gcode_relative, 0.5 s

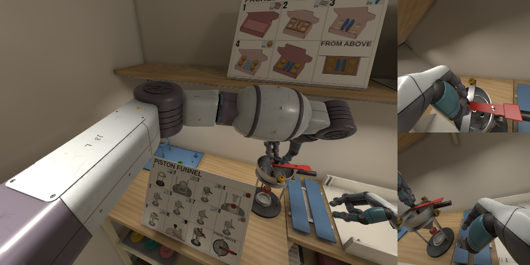R 518 -446 175, 27 71 -65, 93 -36 0, 10, tips 21 37 153, 23 80 154, 8 54 93. L 647 -258 289, 0 1 -100, -87 -49 -1, 19, tips 22 -38 153, 30 -78 154, 5 -77 154. Base. Camera 138 9 696, 85 9 -52, 10 -99 0

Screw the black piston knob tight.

T1 G91 G1 X0.0 Y0.0 Z0.0 A0.0 B0.0 C0.0 S10.1
T2 G91 G1 X-0.1 Y-0.1 Z-2.3 A0.0 B0.0 C0.0 S3.0
T2 M100 (thumb) -0.1 -4.6 -1.1
T2 M100 (index) 0.5 3.9 -0.7
T2 M100 (middle) 0.9 1.9 -0.7
